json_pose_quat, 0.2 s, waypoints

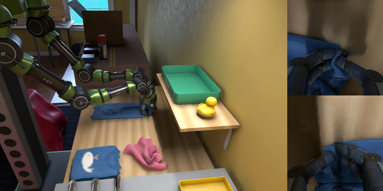R 704 -17 17, -3 5 -100, -99 -10 2, 1, tips 0 -9 142, 12 9 144, -12 10 144. L 712 91 17, -5 -5 -100, 100 2 -5, 0, tips 0 8 141, 12 -8 144, -12 -8 143. Base. Camera 528 -1041 776, 12 85 -51, 99 -12 2
{"right": {"position": [0.704, -0.017, 0.017], "rotation": [0.010, -0.743, 0.669, 0.028], "gripper": 0.001, "thumb": [0.000, -0.009, 0.142], "index": [0.012, 0.009, 0.144], "middle": [-0.012, 0.010, 0.144]}, "left": {"position": [0.712, 0.091, 0.017], "rotation": [0.001, 0.700, 0.714, -0.033], "gripper": 0.000, "thumb": [0.000, 0.008, 0.141], "index": [0.012, -0.008, 0.144], "middle": [-0.012, -0.008, 0.143]}, "base": [0.000, 0.000, 0.000]}

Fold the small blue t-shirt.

{"right": {"position": [0.700, -0.017, 0.014], "rotation": [0.007, -0.743, 0.669, 0.030], "gripper": 0.000, "thumb": [0.000, 0.013, 0.129], "index": [0.012, -0.008, 0.136], "middle": [-0.012, -0.009, 0.135]}, "left": {"position": [0.709, 0.091, 0.014], "rotation": [-0.001, 0.700, 0.714, -0.035], "thumb": [0.000, -0.014, 0.128], "index": [0.012, 0.009, 0.136], "middle": [-0.012, 0.008, 0.136]}}
